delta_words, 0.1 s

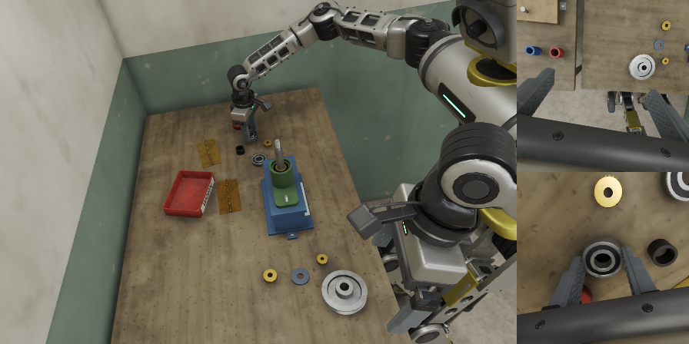R -142 842 1005, 0 100 0, -35 0 -94, 45. L 103 480 258, -28 96 1, 4 0 100, 110. Base. Camera 1648, -10 71 70, 99 14 0

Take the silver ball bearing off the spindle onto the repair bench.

R down 9 away 2 tipaway 0 close 10 L right 0 B500500500
